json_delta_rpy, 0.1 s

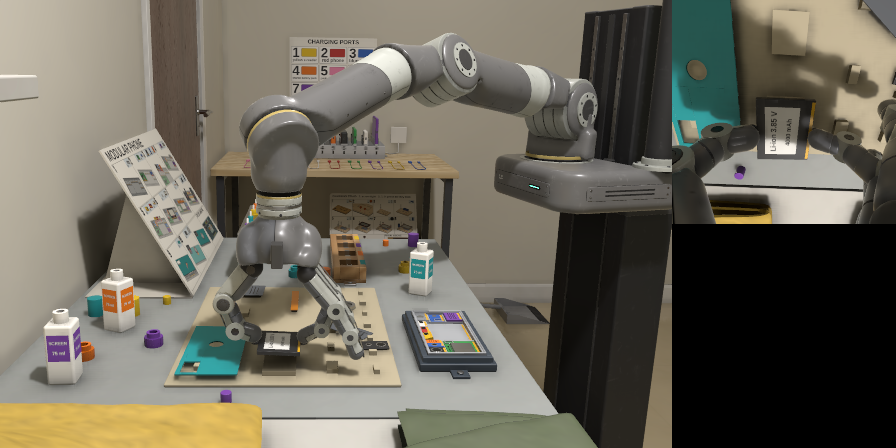R 732 366 44, 0 0 -100, -97 26 0, 47, tips 0 -36 159, 30 103 173, 0 34 162, -30 103 172. Camera 914 1213 407, -29 -93 -23, -96 29 2

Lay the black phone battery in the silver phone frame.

{"arm": {"grip": 0.21}}
